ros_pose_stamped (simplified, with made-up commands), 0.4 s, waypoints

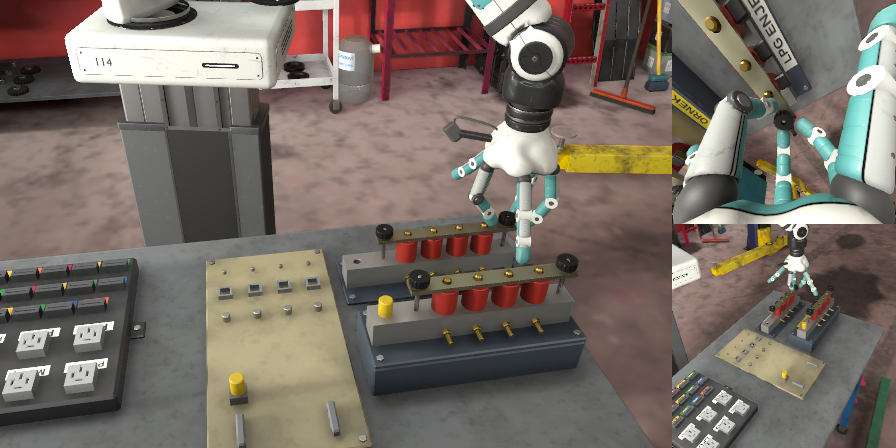R 301 578 961, 0 0 -100, -29 96 0, 33, tips 0 -25 146, 111 -36 131, 14 20 147, -15 20 147, -113 -37 129. Camera 1068 368 1477, -81 -5 -58, -6 100 1
pose: {position: {x: 0.3010, y: 0.5785, z: 0.9606}, orientation: {x: -0.148, y: 0.989, z: 0.001, w: 0.002}}
gripper: {position: 0.0333}
thumb: {thumb_x: 0.0000, thumb_y: -0.0247, thumb_z: 0.1462}
index: {index_x: 0.1108, index_y: -0.0357, index_z: 0.1312}
middle: {middle_x: 0.0144, middle_y: 0.0201, middle_z: 0.1468}
ring: {ring_x: -0.0148, ring_y: 0.0195, ring_z: 0.1467}
little: {little_x: -0.1126, little_y: -0.0368, little_z: 0.1292}

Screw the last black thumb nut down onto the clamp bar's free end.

pose: {position: {x: 0.3012, y: 0.5782, z: 0.9609}, orientation: {x: -0.545, y: 0.839, z: 0.001, w: 0.000}}
gripper: {position: 0.0336}
thumb: {thumb_x: 0.0000, thumb_y: -0.0248, thumb_z: 0.1462}
index: {index_x: 0.1134, index_y: -0.0368, index_z: 0.1285}
middle: {middle_x: 0.0146, middle_y: 0.0203, middle_z: 0.1469}
ring: {ring_x: -0.0148, ring_y: 0.0197, ring_z: 0.1467}
little: {little_x: -0.1118, little_y: -0.0363, little_z: 0.1301}
